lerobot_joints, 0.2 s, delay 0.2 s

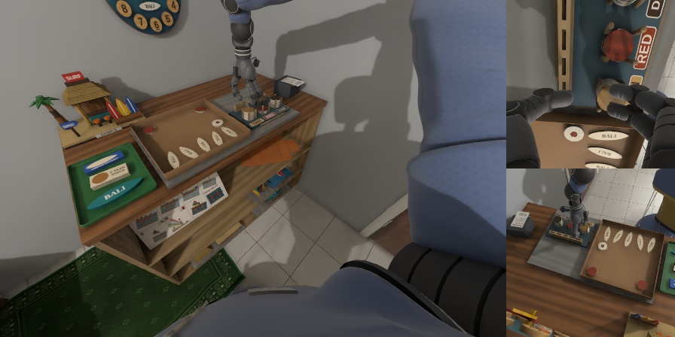R joints 124 24 -123 89 -73 30 -60, 853 -156 89, 1 -1 -100, -86 -50 -1, 48, tips 0 -36 159, 15 34 160, -15 35 160. Torso joints 462. Base. Camera 133 -22 456, 65 -15 -74, -23 -97 0
{"j1.pos": 124.1, "j2.pos": 23.8, "j3.pos": -123.1, "j4.pos": 88.6, "j5.pos": -73.0, "j6.pos": 30.1, "j7.pos": -59.7, "grip.pos": 32, "thumb_x.pos": 0.0, "thumb_y.pos": -36.1, "thumb_z.pos": 158.8, "index_x.pos": 15.2, "index_y.pos": 34.2, "index_z.pos": 160.0, "middle_x.pos": -15.2, "middle_y.pos": 35.0, "middle_z.pos": 160.3, "t1.pos": 461.7, "forward.pos": 0.0, "left.pos": 0.0, "turn_left.pos": 0.0}

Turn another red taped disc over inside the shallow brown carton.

{"j1.pos": 123.2, "j2.pos": 19.1, "j3.pos": -120.4, "j4.pos": 91.6, "j5.pos": -70.4, "j6.pos": 29.9, "j7.pos": -36.4, "grip.pos": 32, "thumb_x.pos": 0.0, "thumb_y.pos": -35.5, "thumb_z.pos": 158.8, "index_x.pos": 15.2, "index_y.pos": 34.5, "index_z.pos": 160.2, "middle_x.pos": -15.2, "middle_y.pos": 35.0, "middle_z.pos": 161.0, "t1.pos": 460.9, "forward.pos": 0.0, "left.pos": 0.0, "turn_left.pos": 0.0}
